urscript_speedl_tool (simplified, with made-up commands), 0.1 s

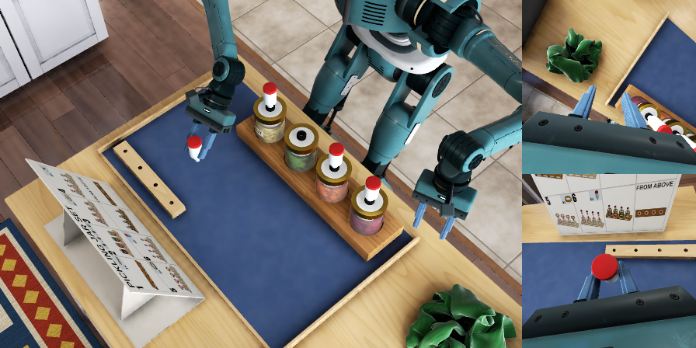R -191 1344 951, -41 70 -58, -81 0 59, 31. L 319 1236 674, -13 97 -23, -87 0 49, 46. Base. Camera 1497, -2 84 55, 100 2 0

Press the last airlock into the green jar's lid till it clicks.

right: speedl(in_tool([-0.036, -0.148, -0.173, 0.00, 0.00, 0.00]), a=5)
right: rq_move(214)
left: speedl(in_tool([0.000, 0.000, 0.000, 0.00, 0.00, 0.00]), a=5)
left: rq_move(147)
set_base([0.000, 0.000, 0.00])
